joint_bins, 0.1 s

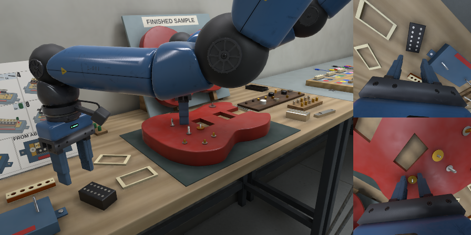R joints -28 35 50 0 -86 -15, 569 47 61, 0 0 -100, -68 73 0, 29. L joints 24 24 68 0 -93 -9, 541 417 59, 0 0 -100, -24 97 0, 48. Torso joints 805. Base. Camera 58 587 340, 67 -66 -35, -72 -70 -5

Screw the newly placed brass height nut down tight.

128 128 127 128 128 86 79 128 128 128 128 128 128 130 128 128 128 128
